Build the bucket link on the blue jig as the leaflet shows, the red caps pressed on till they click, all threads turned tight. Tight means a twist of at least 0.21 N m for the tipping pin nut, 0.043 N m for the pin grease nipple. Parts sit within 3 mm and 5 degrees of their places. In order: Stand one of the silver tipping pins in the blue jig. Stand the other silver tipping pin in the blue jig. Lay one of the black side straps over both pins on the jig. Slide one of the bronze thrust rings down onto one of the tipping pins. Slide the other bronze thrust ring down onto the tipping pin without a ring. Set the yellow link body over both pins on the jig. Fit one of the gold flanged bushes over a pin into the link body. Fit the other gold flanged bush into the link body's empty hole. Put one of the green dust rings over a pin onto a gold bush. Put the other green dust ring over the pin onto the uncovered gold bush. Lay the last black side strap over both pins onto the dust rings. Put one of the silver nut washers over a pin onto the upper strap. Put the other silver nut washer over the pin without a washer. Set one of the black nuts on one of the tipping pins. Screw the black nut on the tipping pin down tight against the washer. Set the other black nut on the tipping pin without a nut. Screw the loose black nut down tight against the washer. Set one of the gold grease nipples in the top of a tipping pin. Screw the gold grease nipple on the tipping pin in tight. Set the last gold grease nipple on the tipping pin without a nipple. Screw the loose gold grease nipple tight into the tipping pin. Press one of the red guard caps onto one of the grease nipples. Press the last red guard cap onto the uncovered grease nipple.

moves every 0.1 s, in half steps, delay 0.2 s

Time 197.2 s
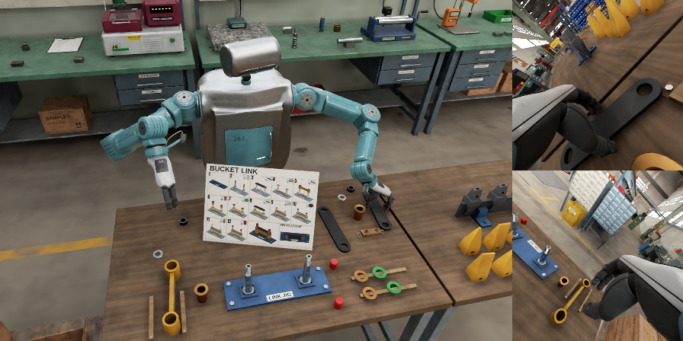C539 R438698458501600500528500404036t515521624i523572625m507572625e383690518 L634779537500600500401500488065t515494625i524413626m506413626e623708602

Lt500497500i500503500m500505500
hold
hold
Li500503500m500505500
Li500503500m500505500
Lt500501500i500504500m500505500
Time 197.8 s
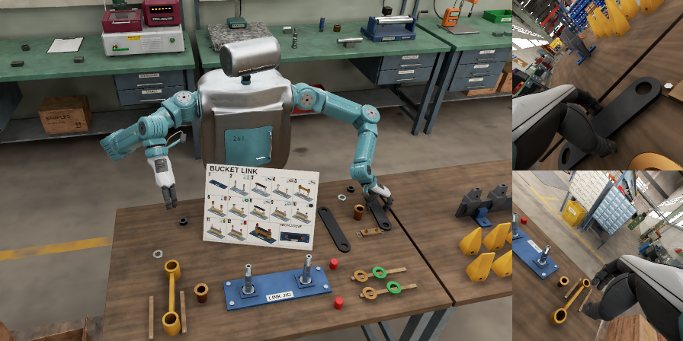C539 R438698458501600500528500404036t515521624i523572625m507572625e383690518 L634779536500600500401500488062t515494625i524415626m506417625e623708602

Lm500505500
Li500504500m500505500
Li500504500m500505500
Li500504500m500505500
Li500504500m501500500
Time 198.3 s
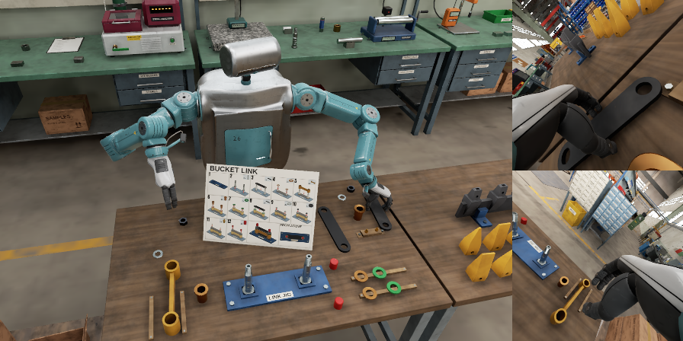C539 R438698458501600500528500404036t515521624i523572625m507572625e383690518 L634779536501600500401500488059t514494625i524417626m506424625e623708602

Lt501501500i500505500m500499500
hold
Li500505500
Li500506500
hold
Li499506500
Li499507499
Li499507499
Li500507499
Lt501493500i500504499m500503499
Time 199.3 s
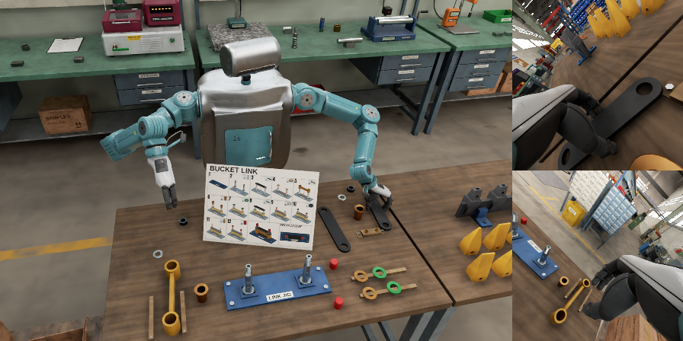C539 R438698458501600500528500404036t515521624i523572625m507572625e383690518 L634779536501600500401501488055t515495625i524425626m506424625e623708602

Lt501477498i499511498m500511497
Lt503461493i498519495m500517494
Lt503459491i498520495m499517494
Lt504458488i498522493m499520493
Li497523494
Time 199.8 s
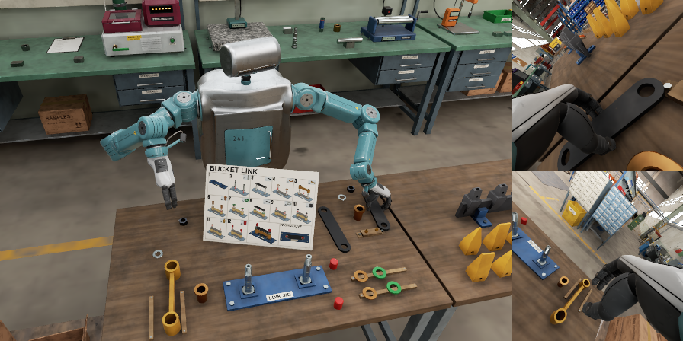C539 R438698458501600500528500404036t515521624i523572625m507572625e383690518 L633779536500600500401500488044t515488624i524430625m506429624e623708602

Lt504458488
hold
hold
L499494501
L499476501
L501450501
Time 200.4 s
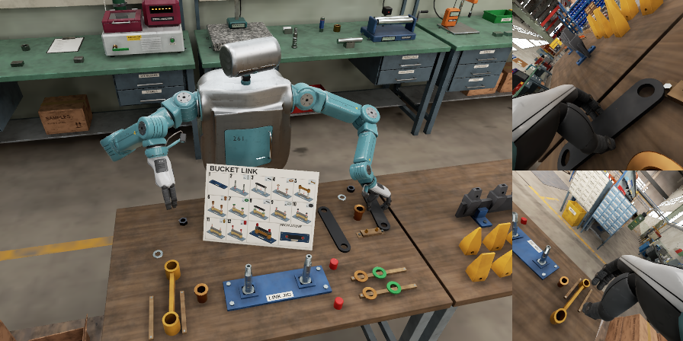C539 R438698458501600500528500404036t515521624i523572625m507572625e383690518 L633779536500600500401500489043t515488624i523430626m506430625e623708602

L502426496
L502414482500506500500
L502422470500514500500
L502450476
hold
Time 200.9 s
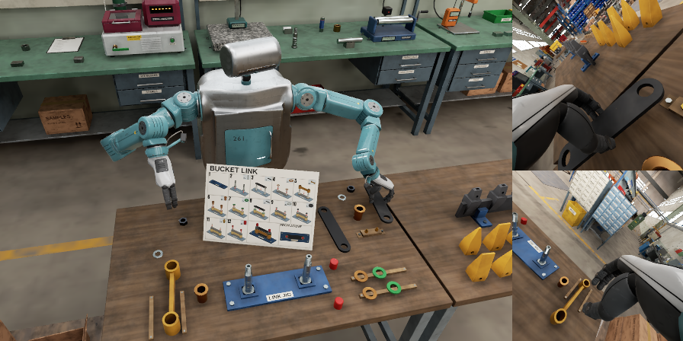C539 R439698458500600500528500404036t515521624i523572625m507572625e383690518 L634763533500600500400500493043t515488625i523430626m506430625e625701602

L499494499
hold
L500494500
hold
Le493522507
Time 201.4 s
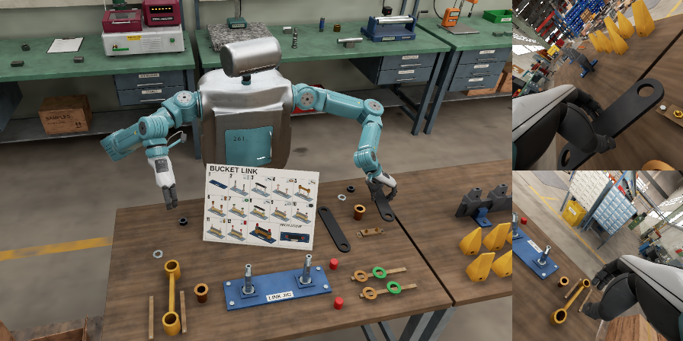C539 R439698458500600500528500404036t515521624i523572625m507572625e383690518 L634761532500600500400500495043t515488625i523430626m506430625e625701601

Le487538510
Le484546510
L500494500500502500500e481548507
Le477552505
L500494500500500500500e476548504
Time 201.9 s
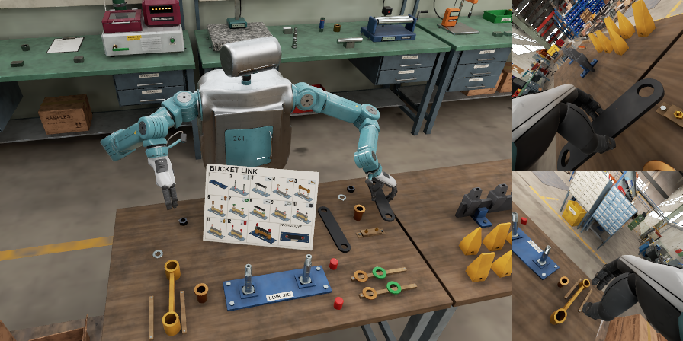C539 R439698458500600500528500404036t515521624i523572625m507572625e383690518 L634761532500600500400500495043t515488625i523430626m506430625e622710603

L499496501t502458488i498523492
hold
hold
hold
L501462469500514500500
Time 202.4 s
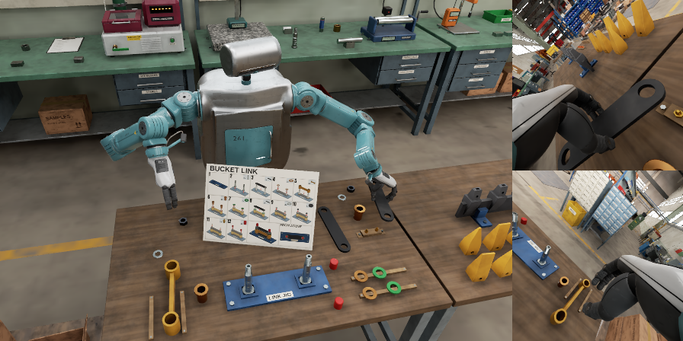C539 R439698458500600500528500404036t515521624i523572625m507572625e383690518 L634762532500600500400500495043t514488624i524431626m506430625e618717604

L503432439500528500500
L505416424500534500500
L503422431499534501500
L502426456499530501500t505457487m499520492
L499430487500526500500
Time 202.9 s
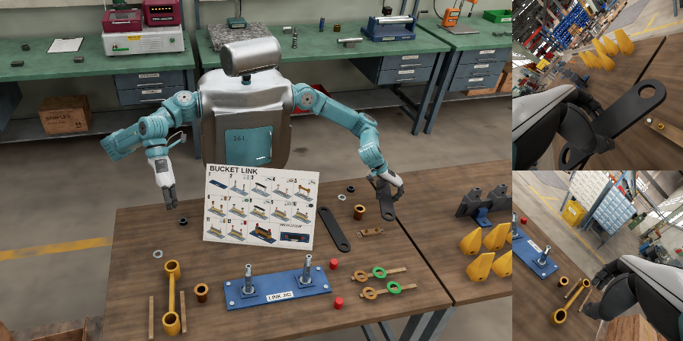C539 R439698458500600500528500404036t515521624i523572625m507572625e383690518 L635748519500600500401500517043t513488624i524431626m506429625e620714594

L492434521499524499500
L483442546497526500500
L479450559499528501500e514452578
L476454559501528501500e498488568
L482458562501526501500e482530559
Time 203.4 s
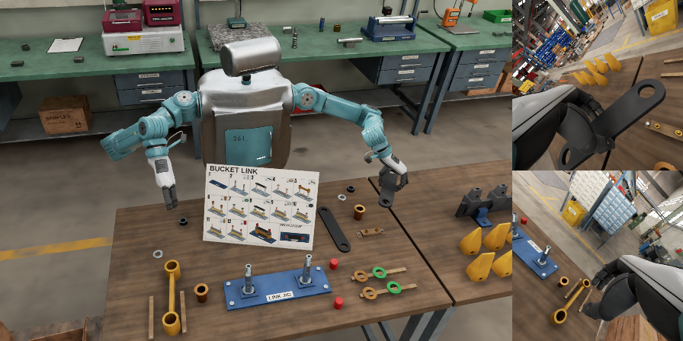C539 R439698458501600500528500404036t515521624i523572625m507572625e383690518 L632733524500600499408500540043t514488624i524430626m506430625e624703604

L493454576500520500500e469556557
L504450593500518500500t505457488e465548561
L508450598503516500500e470526567
L509454591503512500500e476504567
L507460577503510500500e480494560
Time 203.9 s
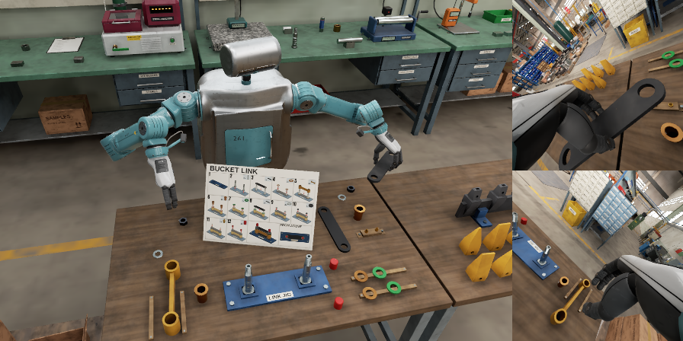C539 R439698458501600500528500404036t515521624i523572625m507572625e383690518 L631722544500600499418501558043t514488625i524431626m506430625e617713620

L506468561501508501500e483490552
L505476543501506501500e489492535
L504484527e494494520
L501490513
hold
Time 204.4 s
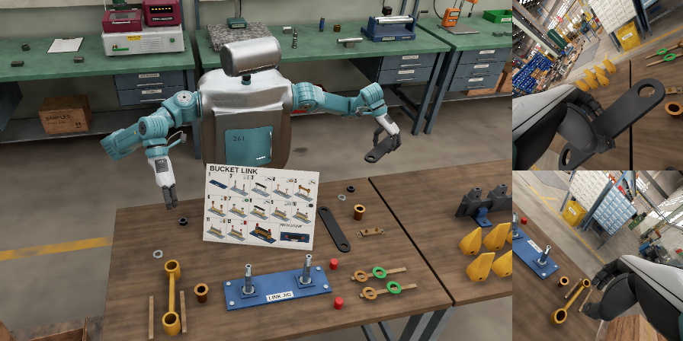C539 R439698458501600500528500404036t515521624i523572625m507572625e383690518 L633715559500600499423501563043t514489625i524431626m505430625e613712632

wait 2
B500500499
B498502494
B495504485
B492507475
B490510466
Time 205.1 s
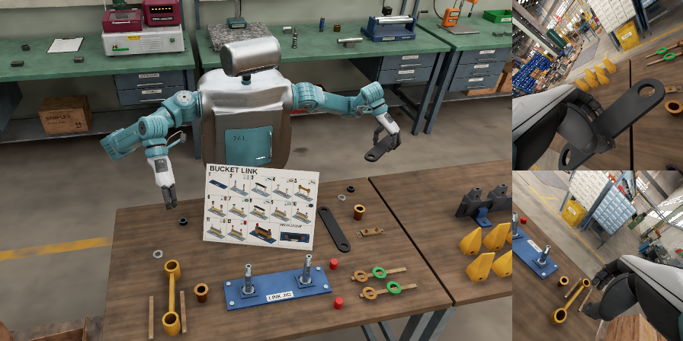C539 R437698459500600500527500404036t515521624i523572625m507572625e382690522 L632715558500600500423500564043t515489625i524431626m505430625e614712630

B487513458
B485515451
B483517443
B481519436
B480521431
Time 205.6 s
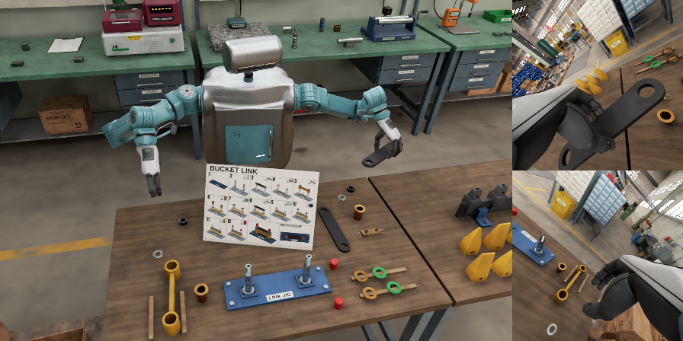C539 R421698477500600500512500401036t515521624i523572625m507572625e376690549 L629715544500600500434500575043t515489625i524431626m505430625e623712617

B479523427
B477524424
Lt506457488i497523492m500520492 B477524421
B477524420
B477525420
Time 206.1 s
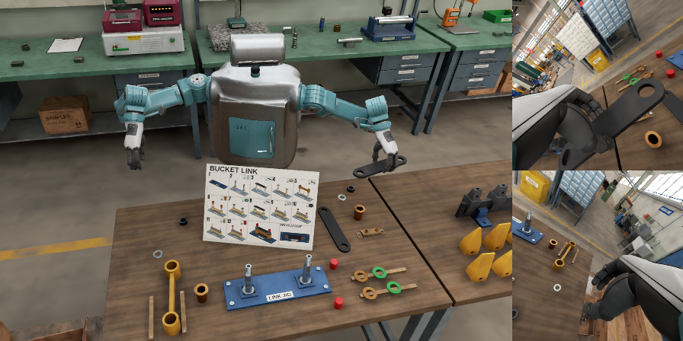C539 R400698513500600499484500401036t515521624i523572625m507572625e377690597 L619715521500600500457500590043t515489625i524431626m505430625e633712593

L500496500 B477525421
B477524423
B478522426
B480521430
Lt502457487 B481519436
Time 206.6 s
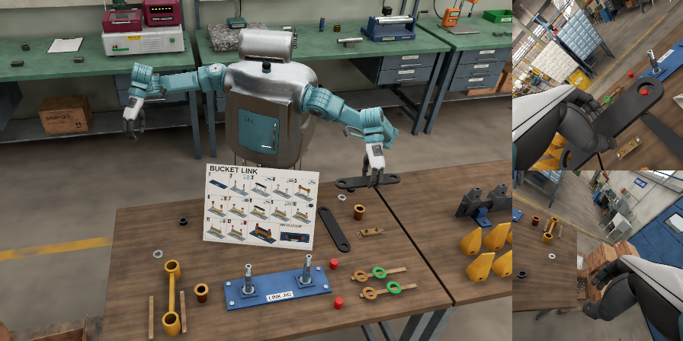C539 R390698558500600499455499411036t515521624i523572625m507572625e392690644 L601715501500600500486500599043t517489625i524431626m506430625e635712565

B483517442
B485515449
B487513456
B489511465
B492508474
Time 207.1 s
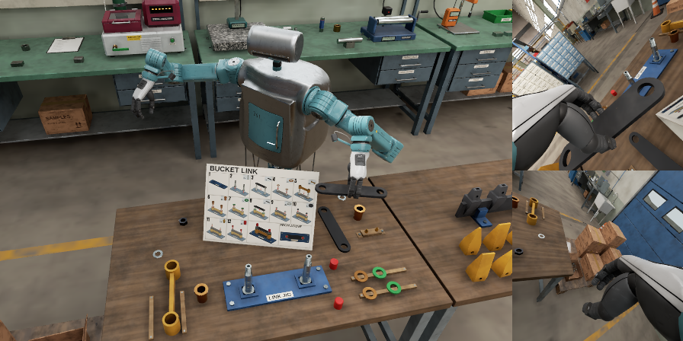C539 R390698593500600499436499423036t515521624i523572625m507572625e411690675 L583715489500600500508500600043t516489625i524431626m506430625e632712546

B495505483
B498502492
hold
hold
hold
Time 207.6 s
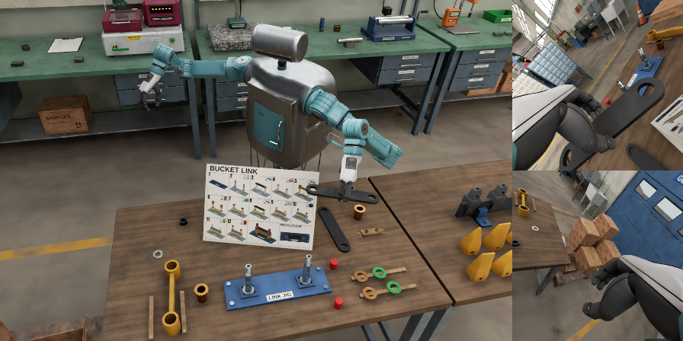C539 R392698604500600499431500428036t515521624i523572625m507572625e417690682 L577715486500600500515500599043t516489625i524431626m507430625e630712541

hold
B502499502
B510493512
B523485527
B535478541
B543474549
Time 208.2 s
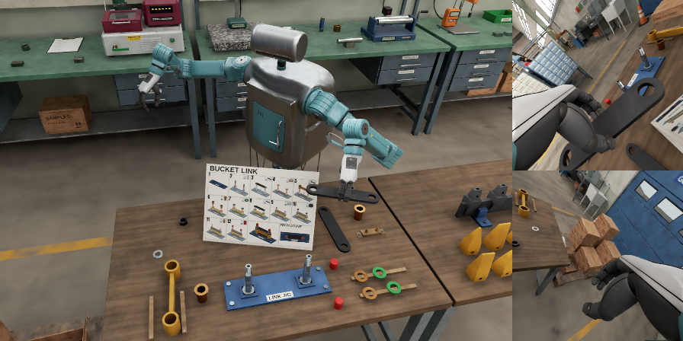C539 R391697599500600499433499426036t515521624i523572625m507572625e409690676 L578715487499600500513500599043t516489625i524431626m507430625e628712543

B547472553
B545472552
B539475546
B529482535
B517490520
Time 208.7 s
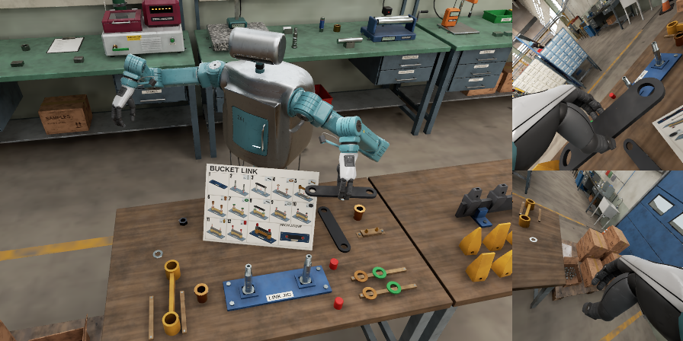C539 R371698565500600500448500415036t515521624i523572625m507572625e376690644 L577715490499600500494500600043t516489625i524431626m507430625e616712555

hold
hold
hold
hold
hold
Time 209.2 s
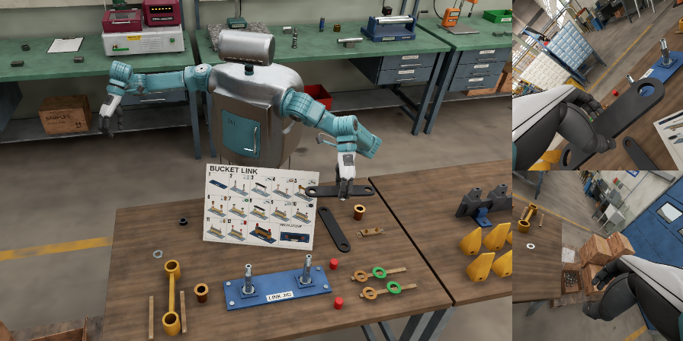C539 R368697555500600499452500412036t515521624i523572625m507572625e371690637 L577715491499600500489500599043t516489625i524431626m507430625e614712556

hold
hold
L499484501
L499472501e510480493
L500468500e510474490
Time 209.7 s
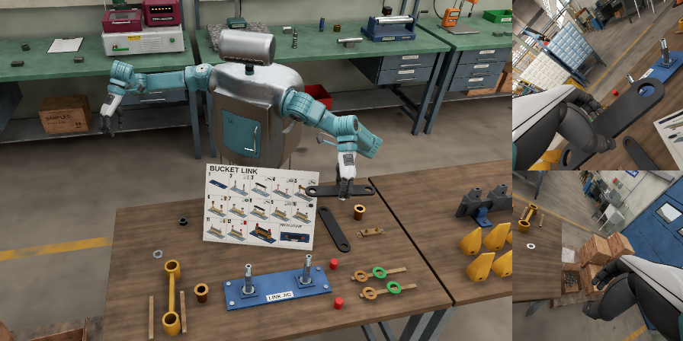C539 R368698555500600499452500412036t515521624i523572625m507572625e371690637 L577715491500600500489500599043t516489625i524431626m507430625e614711556

L500474500e509478492
L499482501e506486494
hold
hold
hold
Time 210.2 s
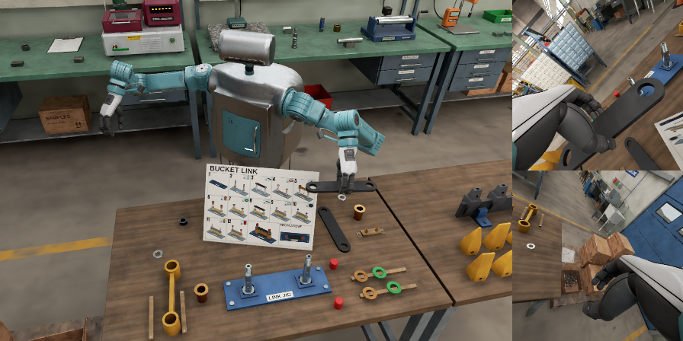C539 R368698555500600499452500412036t515521624i523572625m507572625e371690637 L577710491500600500489500599043t516489625i524431626m507430625e615707555

B497501495
B488501482
B476502464
B467503449
B462504441
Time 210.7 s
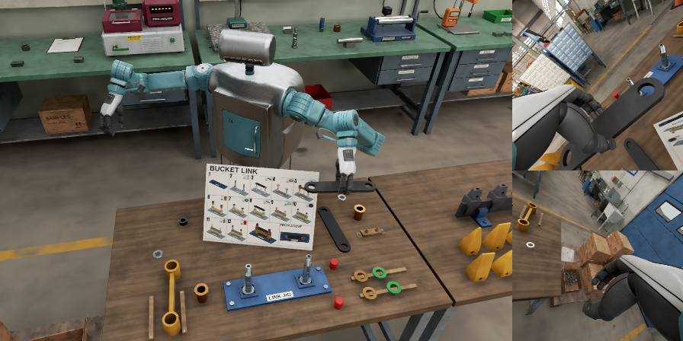C539 R368698562500600500449500414036t515521624i523572625m507572625e375690648 L574710490500600500493500600043t516489625i524431626m507430625e615707553

B462504441
B467504448
B476503462
B488501481
hold
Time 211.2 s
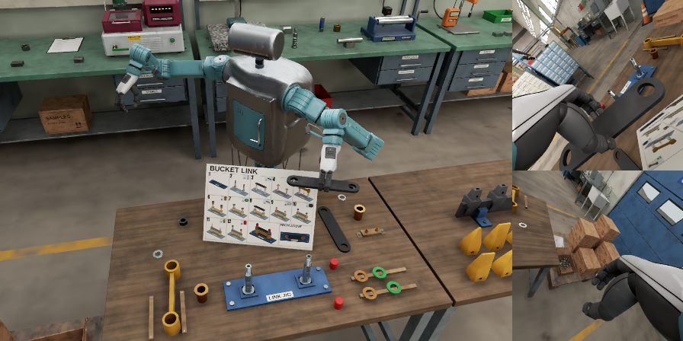C539 R372697607500600499433499426036t515521624i523572625m507572625e396690687 L559710494500600500513500599043t516489625i525431626m507430625e611707546

hold
hold
hold
hold
hold
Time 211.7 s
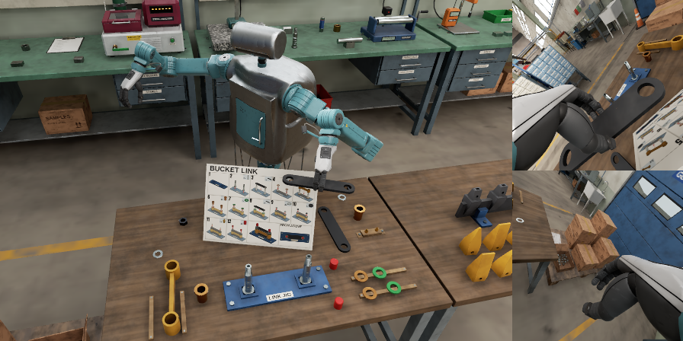C539 R372698610500600499431500427036t515521624i523572625m507572625e396690688 L557710494499600500515500599043t516489625i525431626m507430625e611707546

hold
B503498503
B510493511
B520488521
B530482531
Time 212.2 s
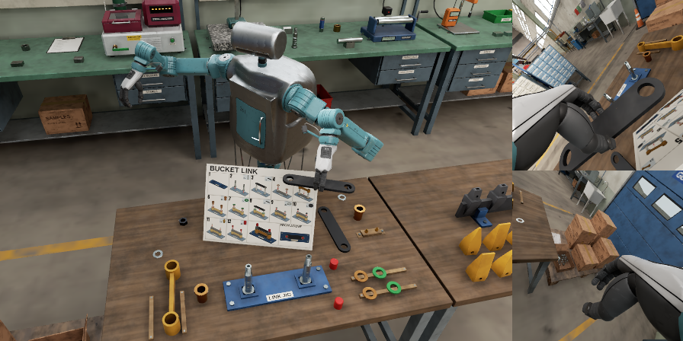C539 R372697609500600499432499427036t515521624i523572625m507572625e393690687 L558710494499600500514500599043t516489625i525431626m507430625e610707547

B538477539
B545473547
B550471552
B554469556
B557468559
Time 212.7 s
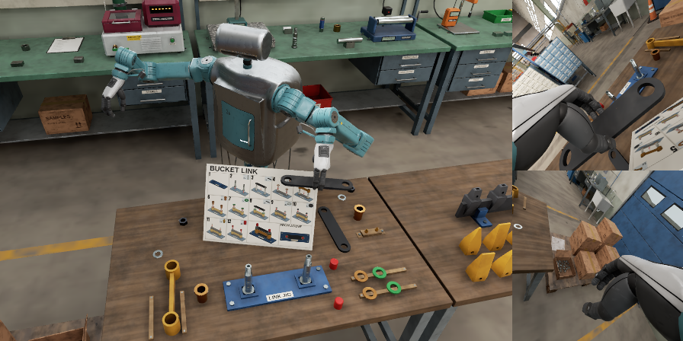C539 R355698583500600499443500418036t515521624i523572625m507572625e363690660 L556710496499600500500500600043t516489625i525431626m507430625e599707556

B557467559
B556468558
B553470555
B548472550
B541475544
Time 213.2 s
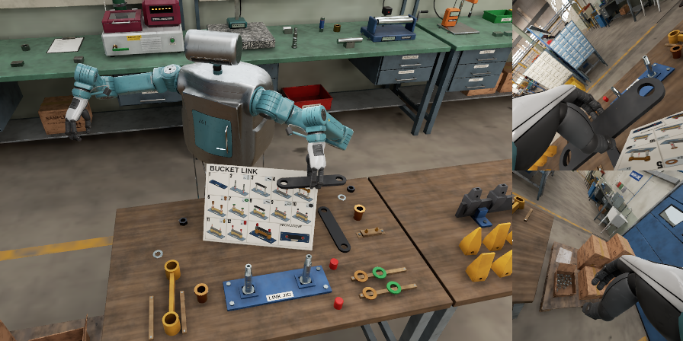C539 R337698538500600500462500407036t515521624i523572625m507572625e328690615 L552710497499600500478500598043t516489625i525431626m507430625e581707565

B534479537
B526484528
B517490518
B508496508
hold
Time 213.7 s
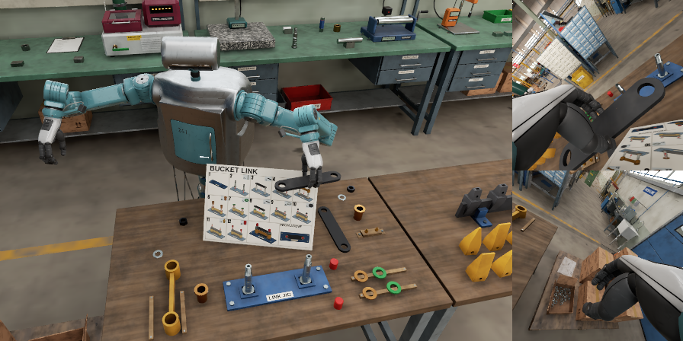C539 R331698507500600500476500403036t515521624i523572625m507572625e313690586 L550710497500600500464500593043t516489625i525431626m507430625e571707569

hold
hold
hold
hold
hold
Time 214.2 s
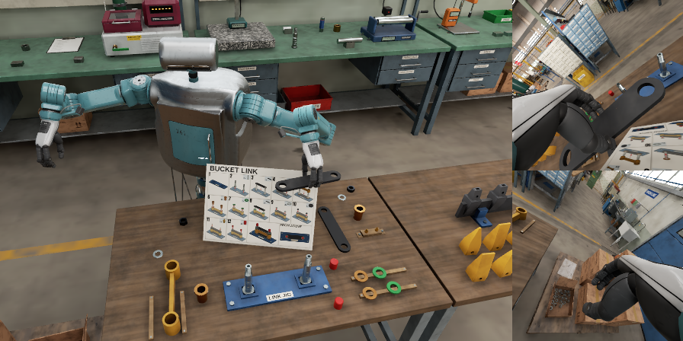C539 R332698506500600500477500403036t515521624i523572625m507572625e313690586 L550710497500600500464500593043t516489625i525431626m507430625e571707569

hold
R499492501e503498497 L499486501e499500490
R500478503e507490496 L500472503e493498481
R500460503e510476496 L500456503e493486479
R500450503e511464495 L500446503e495472477
R499442501e511460492 L499438501500500500500e496462473
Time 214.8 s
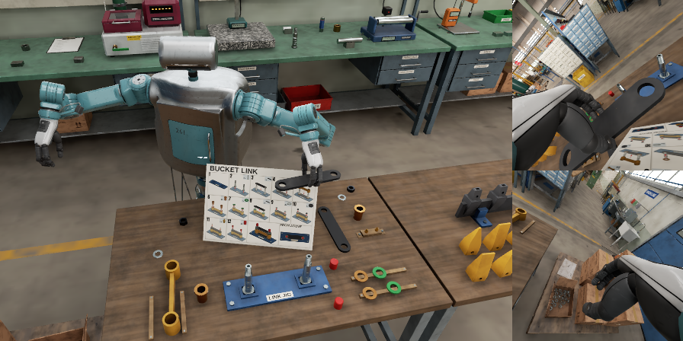C539 R332694506500600499477500403036t515521624i523572625m507572625e314687585 L550707497499600499464500593043t516489625i525431626m507430625e569706566

R499448501e510460493 L500440500e498462477
R500456500e509464497 L500450500t503457488i496524491m499520491e496464484
R500460500e509466497 L500454500e496464487
R500462500e509466497 L499456501e495466489
R497464500e510468499 L497456500e496464490
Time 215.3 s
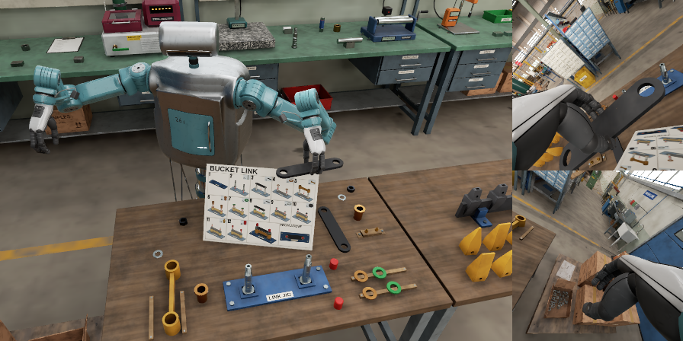C539 R332681506500600499477500403036t515521624i523572625m507572625e317677583 L550694497499600499464500593043t516489625i524431626m507430625e568697562

R497470500e510472502 L499464499e497464500
R499484499e508486500 L499478499e500478506
hold
hold
hold
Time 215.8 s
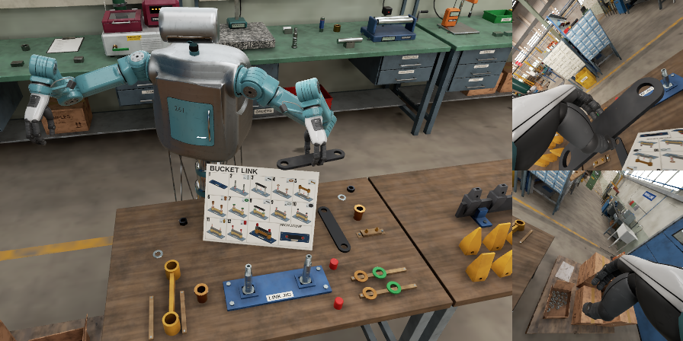C539 R331674506500600499477500403036t515521624i523572625m507572625e319672583 L550686497499600499464500593043t516489625i523431625m506430625e567692562

hold
hold
hold
L497494497
L494496494
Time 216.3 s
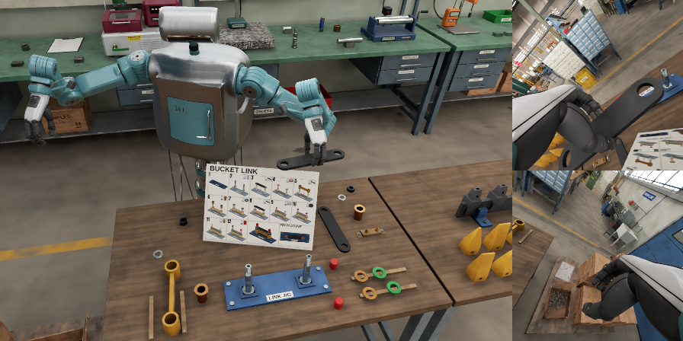C539 R331674506500600499477500403036t515521624i523572625m507572625e319672583 L550686497499600499464500593043t516489625i523431625m506430625e567692562

L490498490500502500500
L486502483500504500500t502457488e499500487
L481504477500506500500e496500482
L477506470500508500500e498498480
L472506465500508500500e499492476
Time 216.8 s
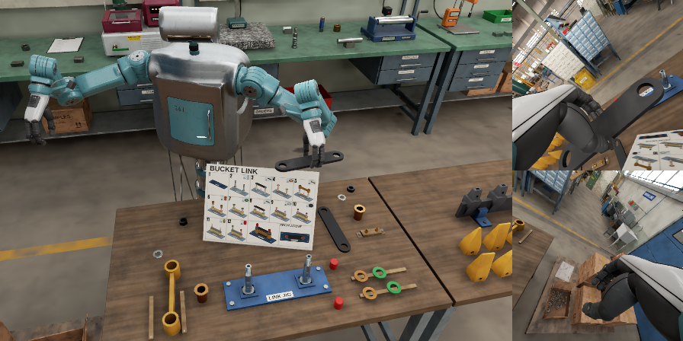C539 R331674506500600500477500403036t515521624i523572625m507572625e319672583 L548688494499600500466500594043t515489625i523431625m506430625e566691560

L467510462500508500500e498492474
L461512460500508500500e498490472
L459512457500508500500e495492469
L457514455500510500500e494490467
L454514455499510501500e494488467
